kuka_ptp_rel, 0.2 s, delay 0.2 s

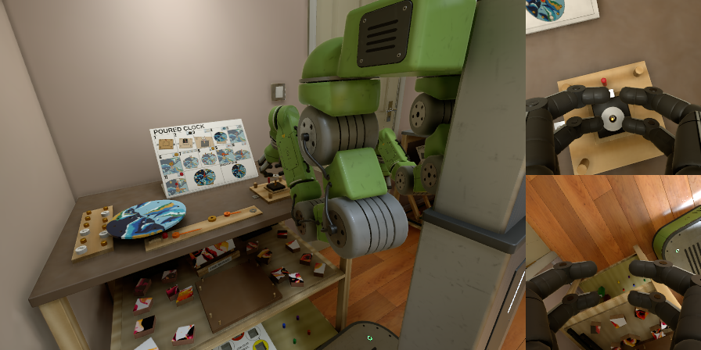R joints 37 -33 85 59 123 144 -63, 369 -415 733, 0 0 -100, -86 51 0, 30, tips 18 -23 131, 18 23 131, -18 23 131, -18 -23 131. L joints -16 -35 87 89 53 -138 141, 478 79 913, 52 -17 -84, -31 -95 0, 8, tips 18 13 127, 18 -11 127, -18 -18 130, -18 17 130. Torso joints 540. Base. Camera -230 537 1211, 81 -47 -34, -51 -86 -5

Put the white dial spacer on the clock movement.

L: PTP_REL {A1 0.02, A2 -0.18, A3 -2.13, A4 1.20, A5 -1.38, A6 2.01, A7 -1.42}
L: GRIP(0.3)
L: SET_thumb({thumb_x 0.0, thumb_y 5.0, thumb_z 4.7})
L: SET_index({index_x 0.0, index_y -6.9, index_z 6.6})
L: SET_middle({middle_x 0.0, middle_y -5.6, middle_z 5.4})
L: SET_ring({ring_x 0.0, ring_y 6.0, ring_z 5.3})
